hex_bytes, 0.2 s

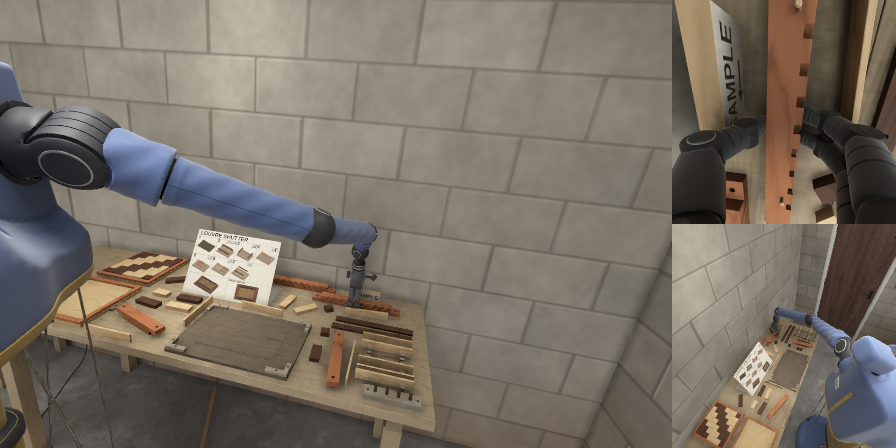R 159 761 1275, 3 99 10, -22 11 -97, 34, tips 0 -28 176, 15 28 178, -15 28 178. Base. Camera 790, 3 29 96, 100 -9 0

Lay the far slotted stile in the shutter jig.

7FB8087F8800800800E0B800800800800800800800800800800800800
